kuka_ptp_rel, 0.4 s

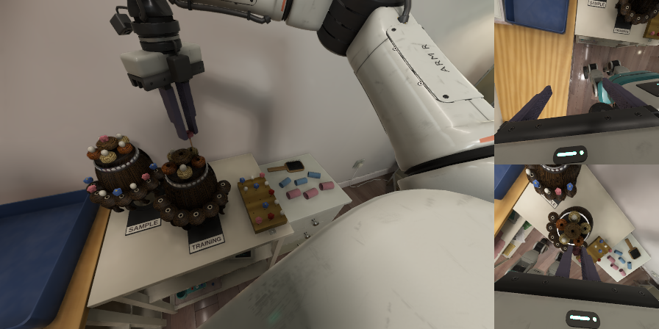R joints 118 23 -100 77 -65 97 33, 500 -118 372, -1 0 -100, 35 -94 0, 20. L joints 28 138 17 115 -27 106 -150, 208 309 511, 0 0 -100, 0 -100 0, 128. Torso joints 369. Base. Head -34 45. Camera 137 -45 600, 59 -39 -71, -56 -83 0

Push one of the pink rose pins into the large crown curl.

R: PTP_REL {A1 -2.04, A2 -7.04, A3 -0.04, A4 -9.78, A5 -0.79, A6 0.18, A7 -2.68}
R: GRIP(0.4)
L: PTP_REL {A1 0.01, A2 0.06, A3 0.06, A4 0.02, A5 0.07, A6 -0.01, A7 0.04}
